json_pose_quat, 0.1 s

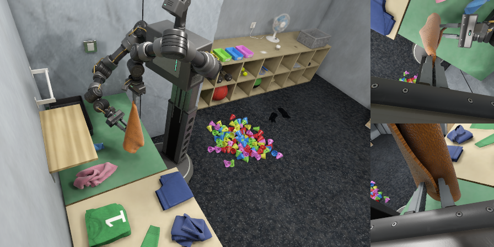R 432 3 997, -19 89 -42, 98 21 0, 24. L 399 40 1226, 1 0 -100, -4 -100 0, 3. Base. Camera 1062 803 2058, -61 -39 -69, -64 75 15
{"right": {"position": [0.432, 0.003, 0.997], "rotation": [0.418, -0.529, -0.656, -0.339], "gripper": 0.024}, "left": {"position": [0.399, 0.040, 1.226], "rotation": [0.000, 1.000, -0.019, 0.003], "gripper": 0.003}, "base": [0.000, 0.000, 0.000]}

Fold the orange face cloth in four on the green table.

{"right": {"position": [0.432, 0.003, 0.998]}, "left": {"rotation": [0.000, 1.000, -0.021, 0.003], "gripper": 0.000}}
